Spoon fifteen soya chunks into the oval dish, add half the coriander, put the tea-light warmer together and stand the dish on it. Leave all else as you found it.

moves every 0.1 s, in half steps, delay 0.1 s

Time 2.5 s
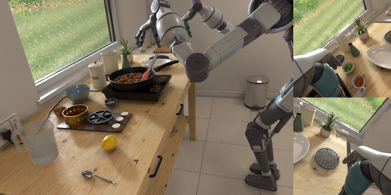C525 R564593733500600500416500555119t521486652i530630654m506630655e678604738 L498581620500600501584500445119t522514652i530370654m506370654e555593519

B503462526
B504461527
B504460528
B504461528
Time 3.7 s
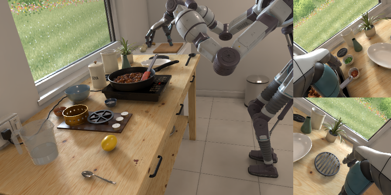C525 R555593743500600499406500535119t521486652i530630654m506630655e664604773 L514581618500600500594500465119t522514652i530370654m506370654e593593532

B501481513
B501485511
B501489508
B501493505
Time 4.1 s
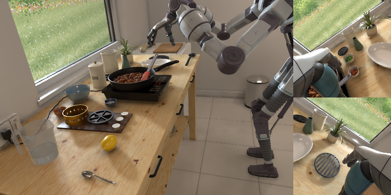C525 R553593744500600499405500532119t521486652i530630654m506630655e662604777 L517581618500600500595500468119t522514652i530370654m506370654e598593534

hold
hold
hold
R514484517500492500500 L512508519t500498501i500502501m500502500
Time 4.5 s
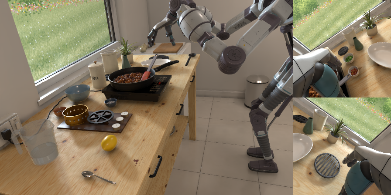C525 R553593744500600500405500532119t521486652i530630654m506630655e661604778 L517581618500600501595500468119t522514652i530370654m506370654e598593534

R529470539500484500500 L526518544t500495501i500506501m500506500
R544452560500474500500 L540526570t500492501i500509501m500509500
R556444572500470500500 L548530581t500490501i500509500m500511500
R558438577500466500500 L552534588500502500500t500489500i500509500m500511500
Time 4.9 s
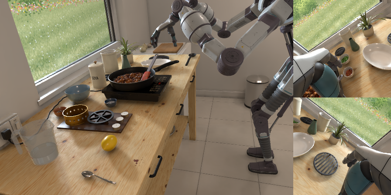C525 R561584754500600501401500516119t521486652i530630654m506630655e669600786 L524586630500600501595501468105t522505653i530380655m506379654e597597540

R560438579499466499500 L552538588t500489500i500510500m500511500
R558436577499466499500 L552538588t499489500i500510500m500511500
R560436579499466499500 L554536590499502499500t499489500i500511500m500511500
R557438576499466499500 L554536590t500489500i500511500m500511500
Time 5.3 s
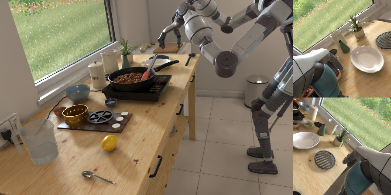C525 R573571770500600501400500491119t521486652i530630654m506630655e680592796 L535594649500600501594501467078t521491653i530393655m506393654e596604552

R553442571499468499500 L554536590t500490500i500511500m500511500
R543452556499476499500 L554538590t500491500i500511500m500511500
R531466540499482499500e525468523 L554536590500502500500t500491500i500511500m500511500
R515482521e520476517 L552536588t500491500i500505500m500505500
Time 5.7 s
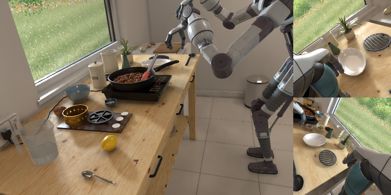C525 R582561782500600500404500473119t521486652i530630654m506630655e686585802 L547601668500600500594500466053t521480653i530407655m506407654e595611566

R506494509 L552536588t500492500i500505500m500505500
R500500500500500500500 L552538588t500499500i500504500m500502500e502522568
L551536590500502500500t501489498i500512498m500507499
L554536590t500499500i500502500m500502500
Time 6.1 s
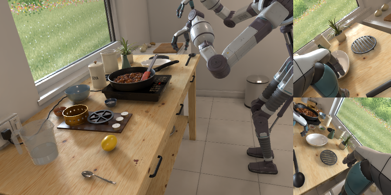C525 R583561783500600500404500471119t521486652i530630654m506630655e687583803 L557609686500600500594500466039t521473653i530414654m506412654e595615580

L555536591t501494499i500503499m500502499
L554536590t500503501i500495501m500499501
L552536588500502500500e513516571
L551536584e513512565
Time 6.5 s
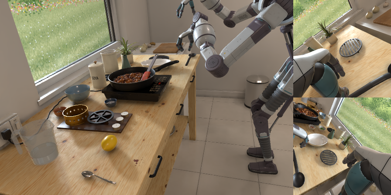C525 R583561783500600500404500472119t521486652i530630654m506630655e687583803 L569616705500600500594500465037t522470653i530414655m506413655e598620596

L547532577e512510561
R500500500 L537524561e499498542
L526518544e486484522
L512506524e486482508
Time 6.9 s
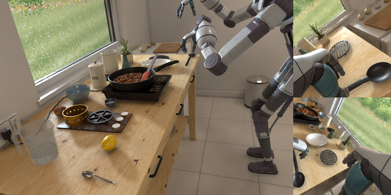C525 R583561783500600500404500472119t521486652i530630654m506630655e687583803 L577622719500600500594500465038t522471653i530413655m506413655e598619606

hold
hold
L500500497
L500504500
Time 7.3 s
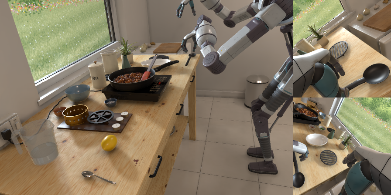C525 R583561783500600500404500472119t521486652i530630654m506630655e688583803 L578622720500600500594500465038t522471653i530413655m506413655e597618606

L500524500
L501544499
L503554497
L501550499500498500500
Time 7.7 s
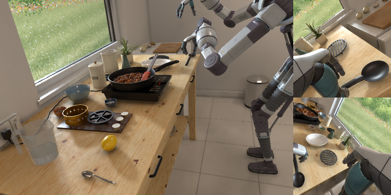C525 R583561783500600500404500472119t521486652i530630654m506630655e688583803 L578630720500600500594500465038t522471653i530413655m506413655e600621604

L500544500
L500536500e506510486
L499520499
L499506499
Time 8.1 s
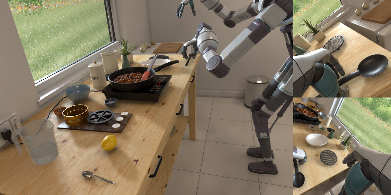C525 R583561783500600500404500472119t521486652i530630654m506630655e687583803 L578637719500600500594500465038t522471653i530413655m506413655e601624602

hold
hold
hold
L500504500
L500506500
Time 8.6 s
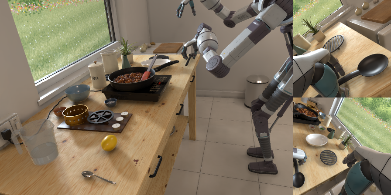C525 R583561783500600500404500472119t521486652i530630654m506630655e687583803 L578637719500600500594500465038t522471653i530413655m506413655e602624602

L500508500
L500508500
L500510500
L500510500
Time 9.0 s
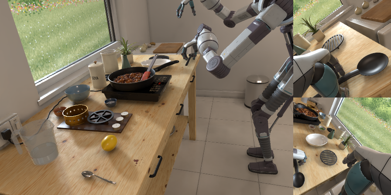C525 R583561783500600500404500472119t521486652i530630654m506630655e687583803 L578639719500600500594500465038t522471653i530413655m506413655e602624601

L500510500
L500500500
hold
hold
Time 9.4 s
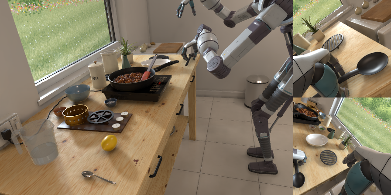C525 R583561783500600500404500472119t521486652i530630654m506630655e687583803 L578639719500600500594500465038t522471653i530413655m506413655e602625601

hold
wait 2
L501492501t500496500i500503500m500503500
L501484501t500493500i500506500m500506500
L500486503
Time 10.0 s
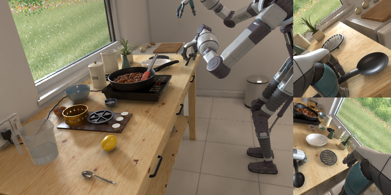C525 R583561783500600500404500472119t521486652i530630654m506630655e687583803 L578638720500600500594500465035t522470654i530414655m506415655e602624602

L500494500t500495500i500506500m500506500
Lt500496500i500506500m500506500
Lt500496500i500506500m500506500
Lt500495500i500506500m500506500
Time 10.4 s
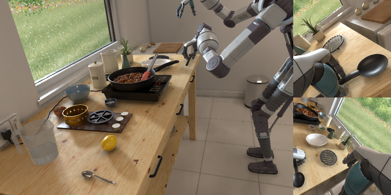C525 R583561783500600500404500472119t521486652i530630654m506630655e687583803 L578637720500600500594500465020t522463654i530422655m506422655e602624602

Lt499495500i500506500m500506500
Lt499499499i500502499m500502499
Lt500492497i500505498m500503498
Lt501485495i500508497m500504497
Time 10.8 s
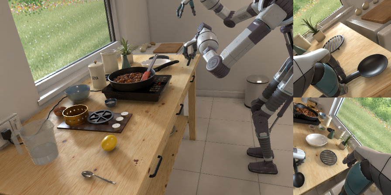C525 R583561783500600500404500472119t521486652i530630654m506630655e687583803 L578637720500600500594500465015t521462654i530426655m506426655e602624602

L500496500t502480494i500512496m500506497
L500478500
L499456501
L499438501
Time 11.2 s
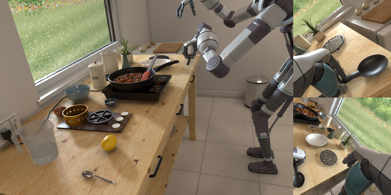C525 R583561783500600500404500472119t521486652i530630654m506630655e687583803 L578634720500600500594500465013t522459653i530426654m506426654e601623603

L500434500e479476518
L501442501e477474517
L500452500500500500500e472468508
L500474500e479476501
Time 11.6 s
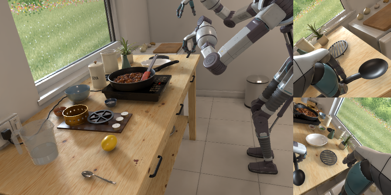C525 R583561783500600500404500472119t521486652i530630654m506630655e687583803 L578621720500600500594500465012t522459653i530427654m506426654e596617607

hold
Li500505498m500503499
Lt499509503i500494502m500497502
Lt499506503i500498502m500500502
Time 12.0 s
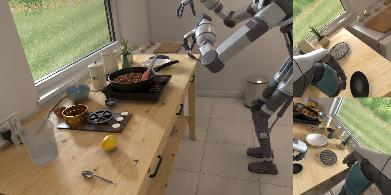C525 R583561783500600500404500472119t521486652i530630654m506630655e687583803 L578619720500600500594500465000t522448650i530434652m506433652e595616607

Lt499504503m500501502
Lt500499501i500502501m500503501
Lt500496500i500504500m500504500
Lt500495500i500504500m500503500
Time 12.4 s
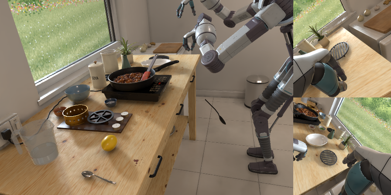C525 R583561783500600500404500472119t521486652i530630654m506630655e687583803 L578619720500600500594500465000t521453653i530432655m506433654e595616607

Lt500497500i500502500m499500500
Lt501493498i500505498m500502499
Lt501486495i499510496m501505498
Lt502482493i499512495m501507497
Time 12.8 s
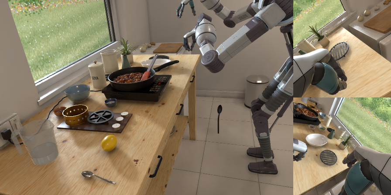C525 R583561783500600500404500472119t521486652i530630654m506630655e687583803 L578619720500600500594500465000t522449653i530435654m506436654e595616607

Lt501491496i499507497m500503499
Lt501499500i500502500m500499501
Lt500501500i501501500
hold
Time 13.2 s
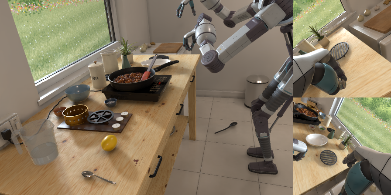C525 R583561783500600500404500472119t521486652i530630654m506630655e687583803 L578619720500600500594500465000t521449652i529434655m506438654e595616607

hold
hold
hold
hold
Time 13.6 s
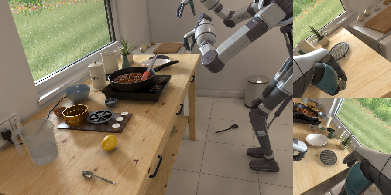C525 R583561783500600500404500472119t521486652i530630654m506630655e687583803 L578619720500600500594500465000t521450653i530435655m506437654e595616607

hold
B498500500
Lt501497500i499502499 B490500500
B479500500
B467500500
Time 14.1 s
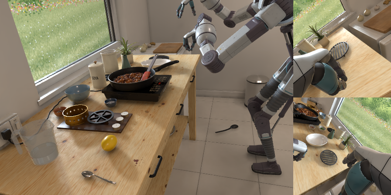C525 R584561783501600500404501472119t521486652i530630654m506630655e691583802 L579620719500600500594500465000t521450653i530435654m506437654e599616605

B457501500
Li500503499 B448501500
B441501500
B436500500
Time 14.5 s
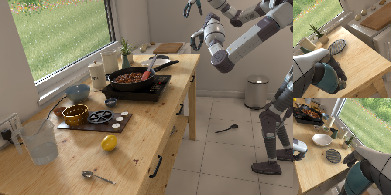C525 R603561776500600500404500472119t521486652i530630654m506630655e711583795 L598619713500600500594500465000t521449653i530434654m506437654e618616599

B432500500
B430500500
B431501500
B433501499
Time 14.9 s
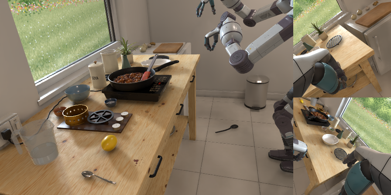C525 R630561767500600500404500472119t521486652i530630654m506630655e738583786 L625619704500600500594500465000t521449653i530434654m506437654e645616589

B437501499
B443501500
B451500500
B460500500
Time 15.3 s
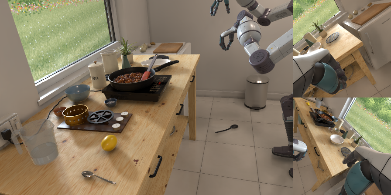C525 R655560758500600500404500472119t521486652i530630654m506630655e761583778 L650619695500600500594500465000t521449653i530434654m506437654e668616581

B470500500
B481500500
hold
hold
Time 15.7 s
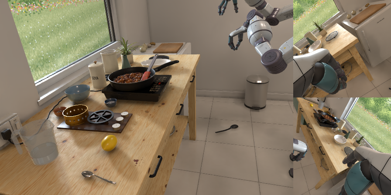C525 R666560755500600500404500472119t521486652i530630654m506630655e770583775 L661619691499600500594501465000t521449653i530434654m506437654e677616579

Li500502500
hold
hold
Lt500498499
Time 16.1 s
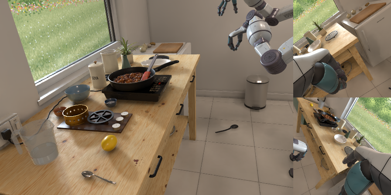C525 R664561755500600500404500472119t521486652i530630654m506630655e769583775 L659620692500600500594500465000t521449653i530434655m506437654e676616579

hold
hold
Li500503499
hold
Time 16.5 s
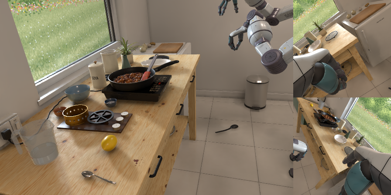C525 R665561755500600500404500472119t521486652i530630654m506630655e769583775 L660619692500600500594500465000t521449653i530435655m506437654e677616579

hold
B501500497
Lt501497499 B503499488
B506498475
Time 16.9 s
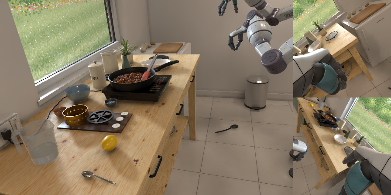C525 R666560756500600500404500472119t521486652i530630654m506630655e771583775 L660619692500600500593500465000t521450653i530435655m506437654e676616581

B509496461
B512495448
B515494438
B517494431
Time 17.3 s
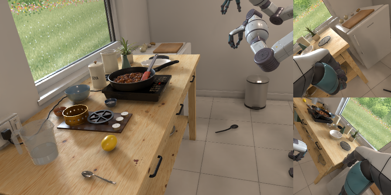C525 R681560774500600500401500484119t521486652i530630654m506630655e790583781 L667619712500600500588500453000t521449653i530435655m506437654e668616601

B518493426
B518493422
B519493422
B518493424
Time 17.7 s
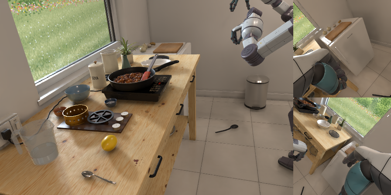C525 R712561801500600500400500506119t521486652i530630654m506630655e821583784 L685619743500600500576500435000t521449653i530435655m506437654e663616636

B517493429
B515494436
B513495446
B510496457
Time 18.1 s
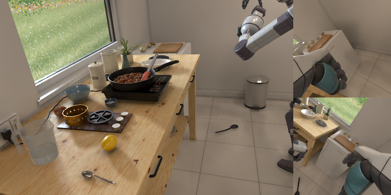C525 R746561819500600500403500526119t521486652i530630654m506630655e848583781 L708619768500600500562500421000t521449653i530435655m506437654e664616665

B507498470
B504499483
Lt500498499
hold
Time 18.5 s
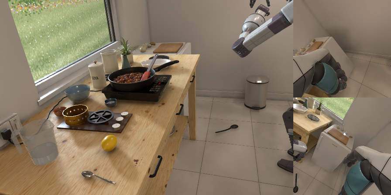C525 R760561824500600500406500533119t521486652i530630654m506630655e856583779 L718619776500600500556500417000t521449653i530435655m506437654e666616674

Li500502499
hold
hold
hold
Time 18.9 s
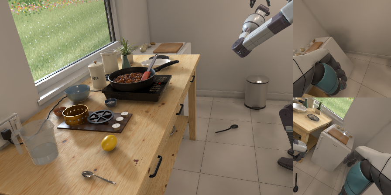C525 R759561824500600500406500533119t521486652i530630654m506630655e855583779 L718619775500600500556500417000t521450653i530435655m506437654e666616674

R500506500 L500506500
R500514500e503510503 L500514500e501514501
R499522501e504518504 L500522497e500526503
R499530501499500499500e501526507 L501530499499500499500e500536506
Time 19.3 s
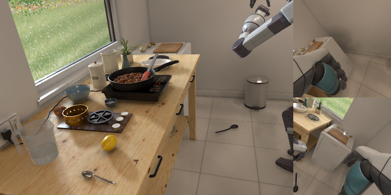C525 R759563824500600500406500533119t521486652i530630654m506630655e856585779 L718621775500600500556500417000t521450652i530435655m506437654e666619674

R500530503e503530509 L501530501e498540510
R500540500e503540509 L500538500e494544511
R500544500e503546509 L500542500e487542513
R500546500e504546507 L500544500e483538511
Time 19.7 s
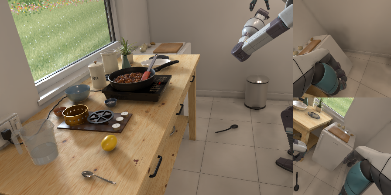C525 R759571824501600499406501533119t521486652i530630654m506630655e857593781 L718629775501600499556499417000t521450652i530435655m506437654e664628676

R500552500e507548504 L501552499e484540507
R501550499e506548503 L500552500t501497500e489544505
R501546499e504546504 L499546501e494546506
R500542500e503542506 L500542500i499503500e497546506
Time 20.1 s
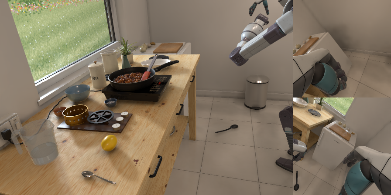C525 R759581824501600500406501533119t521486652i530630654m506630655e858603781 L718640775501600500556499417000t521450653i530435655m506437654e662637677

R500540500e501540504 L500540500t501497499i499503499e500546506
R501540501e503540503 L500540500e501546504
R500540500e503540503 L500540500t500498499i500502499e501546504
R500542500e503540503 L500540500t501497499e499546504
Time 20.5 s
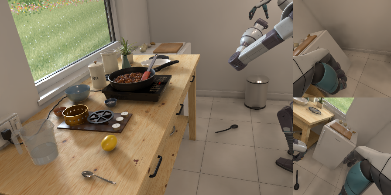C525 R759590824501600500406501533119t521486652i530630654m506630655e858612782 L718648775501600499556499417000t521450653i530435655m506437654e662646678

R500542500e503542503 L499542501e499546504
R500542500e503542503 L499542501i500503499e500546506
R500542500e503542503 L500544500e501546504
R500542500e503540503 L500542500e500546503
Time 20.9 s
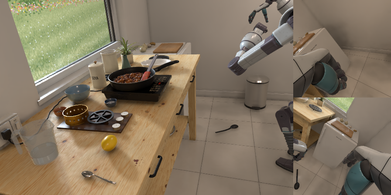C525 R759599824501600500406501533119t521486652i530630654m506630655e859620783 L718657775501600500556499417000t521449653i530435655m506437654e662656679

R500544500e504542501 L500544500e500546503
R500544500e504542501 L500542500e500546503
R500542500e504540501 L500542500e500546503
R500540500e503540503 L500540500e499544504
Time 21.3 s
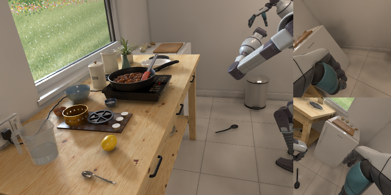C525 R759608824501600500406501533119t521486652i530630654m506630655e860629783 L718666775501600500556499417000t521450653i530435655m506437654e662666679

R500544500e504542501 L500546500e500546503
R499546501e504542501 L500546500e500548503
R499544501e503540503 L500544500e499546504
R500540500e503540503 L500540500i500502499e496544507
